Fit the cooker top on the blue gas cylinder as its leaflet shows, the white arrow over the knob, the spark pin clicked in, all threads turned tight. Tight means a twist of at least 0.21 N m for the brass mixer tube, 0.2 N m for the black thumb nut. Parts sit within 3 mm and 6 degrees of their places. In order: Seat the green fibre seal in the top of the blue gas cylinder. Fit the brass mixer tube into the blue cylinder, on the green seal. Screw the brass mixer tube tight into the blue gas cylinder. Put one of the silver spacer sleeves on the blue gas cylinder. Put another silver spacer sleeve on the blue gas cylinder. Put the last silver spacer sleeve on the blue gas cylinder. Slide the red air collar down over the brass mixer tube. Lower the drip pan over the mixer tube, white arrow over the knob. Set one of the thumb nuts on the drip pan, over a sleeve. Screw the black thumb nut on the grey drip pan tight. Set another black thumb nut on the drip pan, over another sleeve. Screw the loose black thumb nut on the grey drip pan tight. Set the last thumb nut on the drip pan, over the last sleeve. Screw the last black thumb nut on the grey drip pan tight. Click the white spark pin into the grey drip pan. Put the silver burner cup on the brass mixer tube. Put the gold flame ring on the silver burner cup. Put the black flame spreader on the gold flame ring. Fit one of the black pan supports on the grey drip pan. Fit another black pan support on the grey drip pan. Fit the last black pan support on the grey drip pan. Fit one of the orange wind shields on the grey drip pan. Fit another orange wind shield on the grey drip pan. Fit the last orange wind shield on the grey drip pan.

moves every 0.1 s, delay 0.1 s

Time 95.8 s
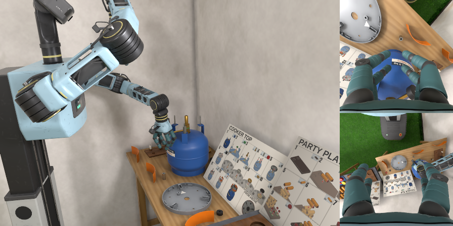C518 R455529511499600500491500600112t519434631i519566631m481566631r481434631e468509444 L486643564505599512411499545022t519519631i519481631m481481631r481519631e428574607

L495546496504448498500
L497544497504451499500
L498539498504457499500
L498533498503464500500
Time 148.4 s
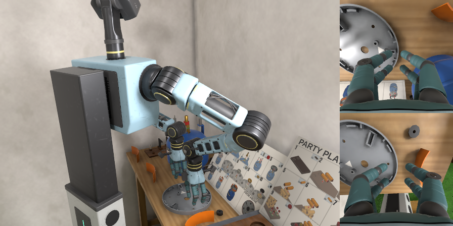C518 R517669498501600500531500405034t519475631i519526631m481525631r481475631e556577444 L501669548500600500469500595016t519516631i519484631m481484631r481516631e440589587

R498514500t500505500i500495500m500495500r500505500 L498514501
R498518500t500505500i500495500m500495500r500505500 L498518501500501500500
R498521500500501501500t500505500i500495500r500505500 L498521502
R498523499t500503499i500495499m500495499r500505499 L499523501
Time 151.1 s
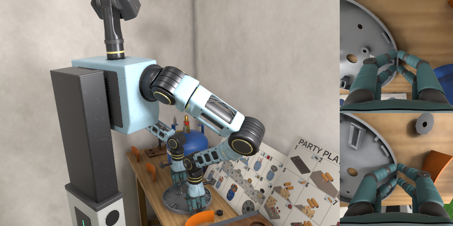C518 R516683497500600500530500405000t518494630i519507630m481507630r481494630e553583449 L501683548500600500469500595000t519507630i519494631m481494631r481507630e441593581

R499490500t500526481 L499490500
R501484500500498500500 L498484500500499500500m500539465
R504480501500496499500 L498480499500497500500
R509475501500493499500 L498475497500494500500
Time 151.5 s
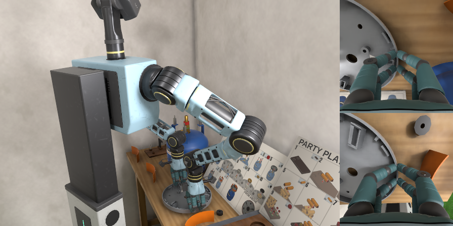C518 R517680498499600500531500405000t518494629i519507630m481507630r481494630e554582448 L501680548500600500469500595000t519507630i519495630m481495630r481507630e441592583

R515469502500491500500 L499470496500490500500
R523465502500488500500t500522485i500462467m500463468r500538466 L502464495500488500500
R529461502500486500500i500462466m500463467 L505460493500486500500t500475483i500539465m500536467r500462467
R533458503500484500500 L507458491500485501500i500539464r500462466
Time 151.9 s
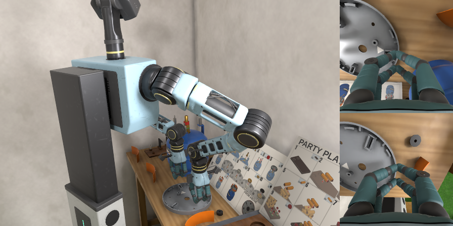C518 R524669499500600500543500410000t518498627i519505630m481505629r481496630e558573443 L501668547500600500457500590000t519504628i519496630m481496629r481504629e440589586

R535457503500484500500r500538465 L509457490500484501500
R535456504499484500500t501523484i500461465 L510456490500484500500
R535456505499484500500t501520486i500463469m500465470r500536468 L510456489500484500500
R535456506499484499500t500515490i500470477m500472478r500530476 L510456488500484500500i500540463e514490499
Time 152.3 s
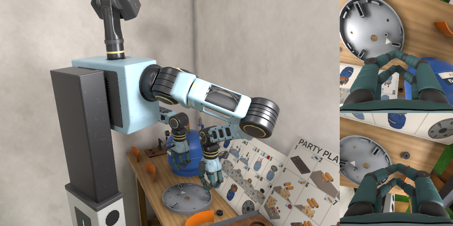C518 R536654500500600500559500419000t519497627i519506630m481505629r481496630e559563438 L505654543500600500441500581000t519504628i519496631m481496630r481504629e443587587

R535456506500484500500t500509494i500478485m500480486r500522484 L511457488500484500500t499480487i500535471m500532474r500467474
R535456506500484500500t500503498i500487492m500488493r500513492 L512457488500484500500t499485491i500528480m500525482r500474482
R534456507500484500500t500497501i500497498m500498498r500503498 L513457487500484500500t500492495i500519487m500516489r500482489
R533456507500484499500t500494503i500502502m500503502r500497502 L513456487500484500500t500498498i500510494m500507495r500492495
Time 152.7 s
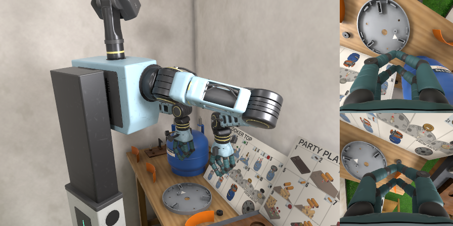C518 R546642502499600500571500429000t518495628i519506630m481506629r481495630e559557434 L508642540500600500429500570000t518505628i519495631m481495630r481504629e446585586

R533456508500484499500t500494503i500502502m500503502r500497502 L513456486500484500500t500504501i500500499m500498500r500501500
R533455508500484500500m500503501 L513456486500484500500r500502500
R532455509499484500500t500499501m500500501 L514456485500484500500t500504502i500497501m500497502r500503502e522485488
R531456510499484500500t500501500i500499500m500499500r500501500 L514457485500484500500e525476491
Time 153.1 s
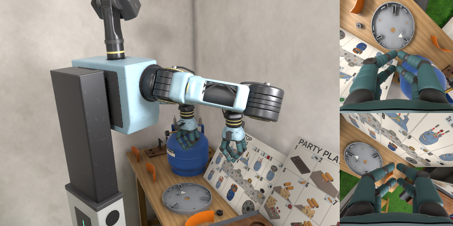C518 R558626506500600500584500445003t518489631i519508632m481509631r481492631e559551432 L514625535500600500416500554000t519509630i519494630m481492630r481507630e455581582

R530456510500484499500t500498500i500500499m500502500r500499499 L515456485500484500500i500499501m500500501r500501501e527466494
R529456510500484500500t500510495i500482490m500484491r500518490 L515456484500485500500t500500501m500502500r500499500e528459495
R529456510500484500500t500503500i500498500m500497500r500502500 L516456484500484500500t500499500i500501500m500503500r500498500e527456493
R528456510500484500500t500501501m500499501 L516457484500485500500t500498500i500502500m500503500e525454491
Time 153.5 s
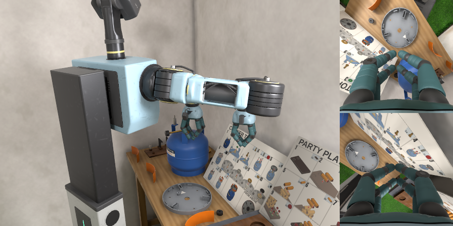C518 R569611509499600500592501462000t518491630i519503629m481507630r481495630e560549434 L520611530500600500408500538002t519511631i519493631m481492631r481507631e464568580

R527458511500485499500t500500501 L517458484500485500500t500497500i500499500m500499500r500502500e522453489
R524461510500486499500t500503500m500498500 L516462485500486500500t500497500i500499500r500502500e518459487
R520467509500488499500t500504500i500499500m500497500 L514467487499488499500t500497500r500501500e514464488
R516476506500490500500 L511476490499490499500t500501499i500501499m500501499r500499499e510475489
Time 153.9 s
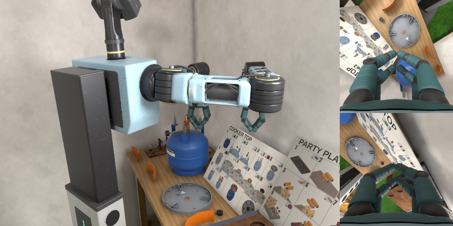C518 R577600513500600500597500476000t518492631i519506632m481508631r481493632e562547437 L525599526499600500403499524000t519508631i519492631m481492631r481509631e469557578

R511485505500493499500t500509495i500483491m500485492r500517491 L508485492500493499500t500490494i500519490m500519490r500481490e507480491
R507493503t500505497i500490495m500491495r500511495 L505493495500495500500t500478486i500535475m500535476r500466476e505489492
R503497502499498499500t500502498i500494497m500495497r500506497 Lt500472481i500540464m500540465r500460465e503494495
Rt500502499i500495498r500505498 Lt500478486i500533473m500533474r500467474
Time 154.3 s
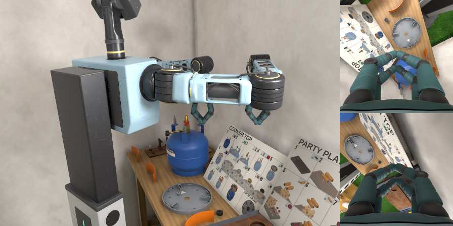C518 R581595514500600500599500484000t518493630i519505631m481506631r481495631e563546440 L529594523499600500401499516000t519506629i519496630m481495629r481505629e472550575

Rt500502499m500495498 Lt500502503i500498502m500498502r500501502
R498499500500500500500m500495498 Lt500503503i500497502r500502502
Ri500495498 Lm500498501
Lt500502499i500500499r500500499
Ri500496498r500505498 Lt500489493i500519489m500518489r500482489
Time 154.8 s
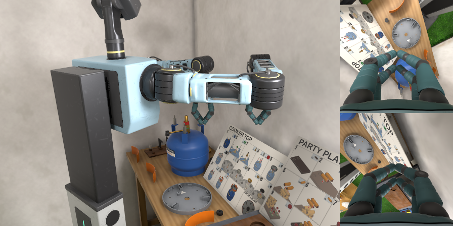C518 R581595515500600500599500484000t518492631i519505631m481507631r481494631e563546441 L529594523499600500401500515000t519508632i519493632m481493631r481508632e472549574

Rt500502499m500496498 Lt500477485i500534474m500533475r500467475
L498500501t500475483i500536470m500535470r500465470
Rr500504498 Lt500482489i500528479m500527479r500473479
Lt500489494i500519487m500519487r500481487
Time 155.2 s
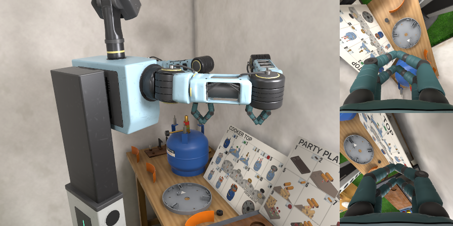C518 R581595515500600500599500484000t518492630i519505631m481507631r481494631e563546441 L529595524500600500401500515000t519506629i519496629m481495629r481505629e472549575

Lt500495498i500510494m500510494r500491494
Lt500502500i500500499m500500499r500500499
Lt500503501i500499500m500498500r500502500
Rr500504498 B500500501
Rt500502499 B502503508
Rm500496498 Lt500489494i500516490m500516490r500484490 B505507521
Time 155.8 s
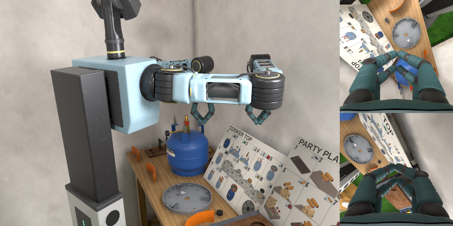C518 R581595515500600500599500484000t518492630i519505631m481507631r481494631e564546442 L529595524499600500401499515000t519509630i519494630m481493629r481508629e472549575

Lt500478486i500530475m500531476r500468476 B508513537
Lt500476483i500533470m500534471r500466471 B510518551
Lt500483489i500525480m500526481r500474481 B512522562
Ri500497498 Lt500490494i500517488m500518488r500482488 B514525570
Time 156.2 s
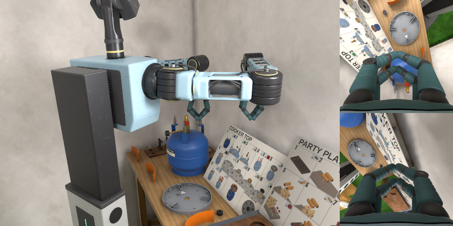C518 R575595537500600500600500496000t518492630i519505631m481507631r481494631e566546466 L522595540499600500400499504000t519506627i519497627m481495627r481505627e457549586

R498499499 Lt500496498i500508495m500509495r500491495 B515527575
Lt500503501i500499500m500499500r500501500 B515527577
Rr500503498 Lt500505502i500495502m500496502r500504502 B514526574
Rm500497498 B513523568
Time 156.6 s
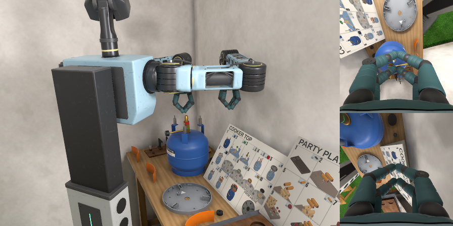C518 R560595571500600499599500514000t518492630i519505630m481507631r481494631e566546495 L508595564500600500401499485000t519508628i519496627m481494628r481506627e439549596

Lt500497498i500504497m500505497r500495497 B512520559
Lt500483491i500523484m500524484r500476484 B510516547
Lt500473482i500536469m500537469r500464469 B507511532
Lt500477485i500531473m500533472r500467473 B503506516
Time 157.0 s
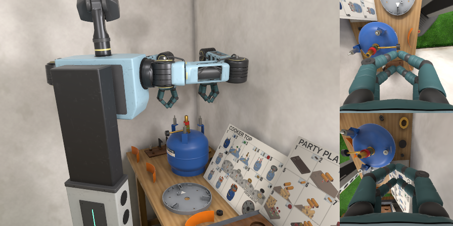C518 R540595602500600499595500532000t518492630i519505630m481507630r481494630e559546529 L489595585500600499406500467000t519508627i519497626m481495627r481505627e415549603

Lt500484490i500524482m500525481r500475481
Lt500490495i500516490m500517489r500483489
Lt500496498i500507496m500509495r500491495
Lt500502502i500498502m500500501r500500501
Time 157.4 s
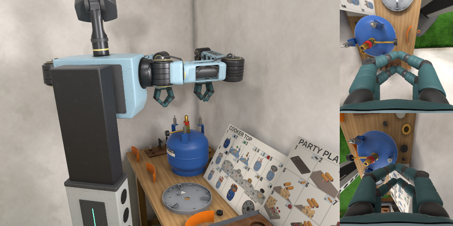C518 R538595603500600500594500534000t518492630i519505630m481507630r481494630e558546530 L488594586500600500406500466000t519508627i519497626m481495627r481505627e414549603

Lt500504502i500495503m500496502r500504502
Lt500504502
Lt500501500i500499500m500499500r500500501
Lt500486494i500519489m500519489r500481489
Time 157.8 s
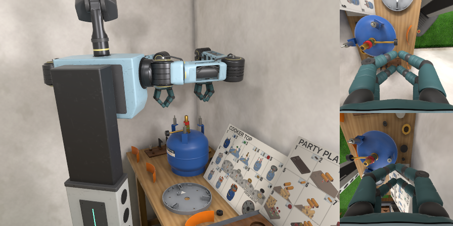C518 R538595604500600499594500534000t518492630i519505630m481507630r481494630e558546530 L487595586500600500406500466002t519512629i519493629m481492628r481509628e414549604

Lt500475485i500533474m500534474r500466474
Lt500474483i500534470m500535469r500465469
Lt500481488i500526479m500528478r500472478
Lt500488493i500519487m500520486r500480486
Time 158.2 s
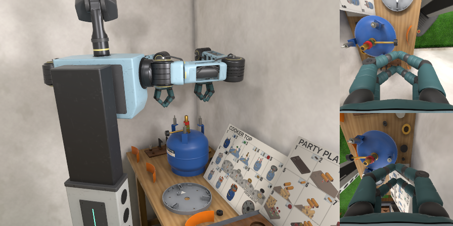C518 R538595604500600500594500534000t518492630i519505630m481507630r481494630e558546530 L488595586500600500406499466000t519507627i519498626m481496627r481505627e414549603

Lt500494497i500510494m500511493r500488493
R499503499 L499504499t500500501i500501500m500502499r500497499
R500510498 L500510498t500504502i500494503m500496502r500504502
R500517498 L500518498
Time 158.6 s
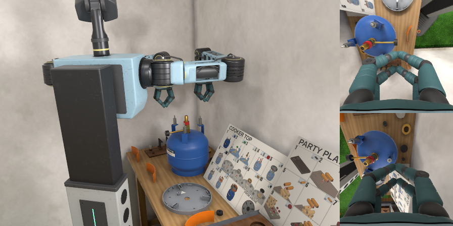C518 R538595604500600500594500534000t518492630i519505630m481507630r481494630e558546530 L488595586500600500406500466000t519509628i519497627m481494627r481506627e414549603

R501522497 L501522498
R501522497 L501522498t500488494i500517490m500518490r500482490
R501518497 L501518498t500476485i500533474m500533475r500467475
R500511498 L500512498t500473482i500536467m500536468r500464468
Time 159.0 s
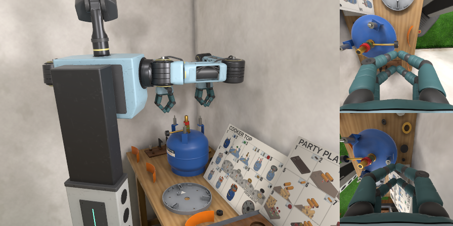C518 R539602603500600499594500534000t518492630i519505630m481507630r481494630e558547529 L488602586499600500406499466000t519508628i519497627m481495627r481506628e414552603

L499506498t500481488i500527478m500528478r500471477
R499501499 Lt500487493i500520486m500521486r500479485
Lt500493497i500511493m500512492r500487492
Lt500499500i500502499m500503498r500496498
Lt500505503i500495503m500496502r500504502
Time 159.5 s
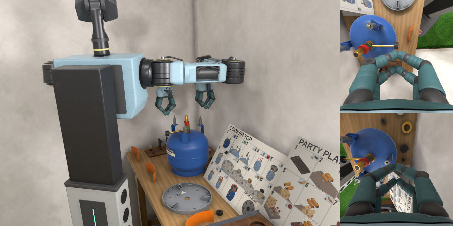C518 R539605603500600500594500534000t518492630i519505630m481507630r481494630e558548529 L489605585500600500406500466000t519508628i519497627m481494627r481506627e414554603

hold
hold
Lt500488494i500517490m500517490r500482490
Lt500475484i500532474m500533475r500467474
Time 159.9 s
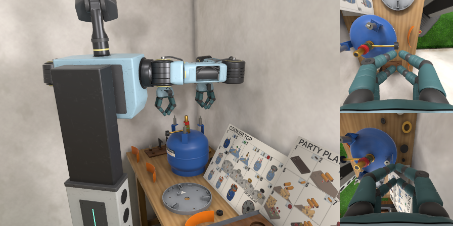C518 R539605603500600500594500534000t518492630i519505630m481507630r481494630e558548529 L489605585500600500406500466000t519510629i519495628m481494628r481507628e414554603

Lt500473480i500535467m500536468r500464467
Lt500479486i500529475m500531475r500469474
Lt500485491i500522484m500523483r500476483
Lt500491495i500514491m500515490r500484490
Lt500497499i500505497m500507496r500493496
Lt500503502i500496502m500498501r500502501
Lt500504502i500494503m500496502r500504502
hold
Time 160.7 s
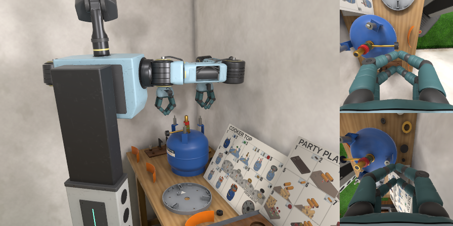C518 R539605603500600500594500534000t518492630i519505630m481507630r481494630e558548529 L489605586500600500406500466000t519510629i519496627m481493627r481507628e414554603

Lt500493497i500509495m500509495r500491495
Lt500480489i500527481m500527482r500473482
Lt499471481i500537467m500536468r500464468
Lt499477486i500530475m500530475r500470475
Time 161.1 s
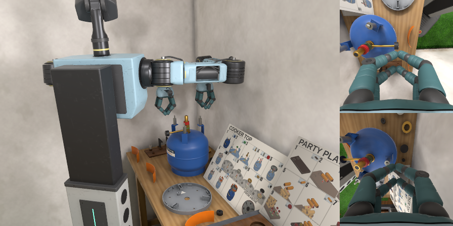C518 R539605603500600500594500534000t518492630i519505630m481507630r481494630e558548529 L489605586500600500406500466000t519507627i519498626m481495626r481505627e414554603

Lt500484491i500523484m500523483r500477483
Lt500490495i500515490m500514490r500485490
Lt500496499i500506497m500506497r500493497
Lt500503502i500497502m500498502r500502502
Lt500504502i500495503m500496503r500504503
Lr500503502
Lt500493497i500509495m500509495r500491495
Lt500480489i500527481m500527481r500473481 B499498495
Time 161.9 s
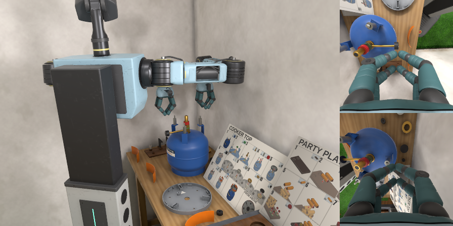C518 R539605603500600500594500534000t518492630i519505630m481507630r481494630e558548529 L489605586500600500406500466002t519511630i519493629m481492629r481508629e414554603

Lt500472481i500537467m500536467r500464467 B495493483
Lt500479487i500529477m500529477r500472477 B490487464
Lt500485491i500521485m500521485r500479485 B485481448
Lt500491496i500513492m500512492r500488492 B482477437
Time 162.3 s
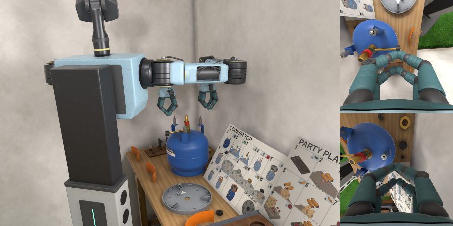C518 R547605593501600499596500528000t518492630i519505630m481507630r481494630e563548513 L495605579500600499404500472000t519507628i519498626m481495626r481505627e426554599

Lt500498499i500504498m500504498r500496498 B481475433
Lt500504502i500495502m500496502r500504502 B482477436
Lm500496503 B485481446
Li500496502r500503502 B489486462
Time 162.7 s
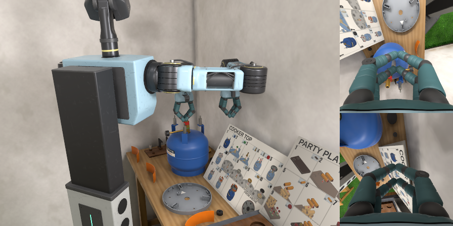C518 R568605558500600500600500509000t518492630i519505630m481507630r481494630e567548480 L514605554499600500400499490000t519510629i519495627m481493627r481507628e447554589

Lt500495498i500506497m500507497r500493497 B495493481
Lt500482490i500524484m500526484r500475484
Lt500472482i500537469m500538469r500463469
Lt500478486i500531475m500532475r500468475
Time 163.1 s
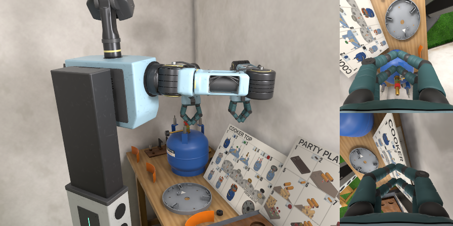C518 R571604549500600500600500504000t518492630i519505630m481507630r481494630e567548474 L518604547499600500400499495000t519508628i519497627m481495627r481506627e451554587

L499499498500501500500t500484491i500523484m500524483r500476483
Lt500490495i500514491m500516490r500484490
L499499497t500496498i500506497m500507496r500492496
Lt500503502i500496502m500497502r500502502
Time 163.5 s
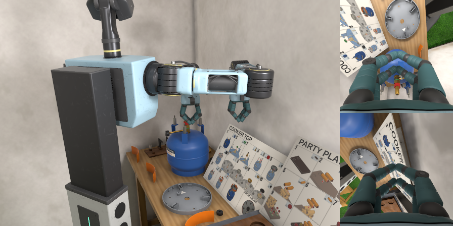C518 R571605549500600500600500504000t518492630i519505630m481507630r481494630e567548473 L518604548499600500400499496000t519508628i519498626m481495627r481506627e451554586

Lt500504502i500495502m500496502r500503502
L498500501
Lt500498499i500503499m500502498r500498498
Lt500484492i500522488m500521487r500479487
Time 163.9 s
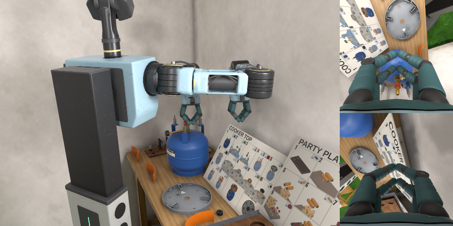C518 R571605550500600499600500504000t518492630i519505630m481507630r481494630e567548473 L518605548499600500400499496002t519511630i519494628m481492629r481508629e451554586

Lt500473483i500535472m500535472r500466472
R498500499 Lt500476483i500533470m500533471r500467471
R493506495500504500500t500499499i500499499m500499499r500500499 L496506500500504500500t500481488i500526478m500528478r500473478
R485514488500508500500t500494500i500507500m500506500r500493500 L494514500500509500500t500497498i500505495m500507495r500493495
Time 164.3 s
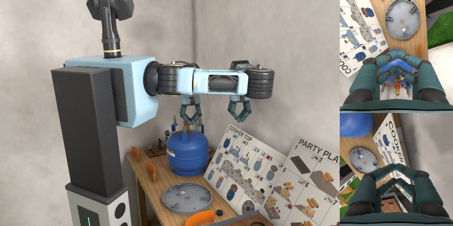C518 R571605549500600500600500504000t518492630i519505630m481507630r481494630e567548473 L518605548499600500400499496000t519507628i519498626m481495627r481505627e451554586

R475525479500515500500t500491501i500512501m500511501r500487501 L491526500500515500500t500512503i500484504m500486504r500514504
R467534471500520500500t500492501i500512501 L489535500500520500500t500515504i500479505m500481505r500519505
R460543464500526500500 L486544499500525500500t500513503m500483504r500517504
R455549460500529500500i500503500r500497500 L484550500500529499500t500505501i500490502m500491502r500509502
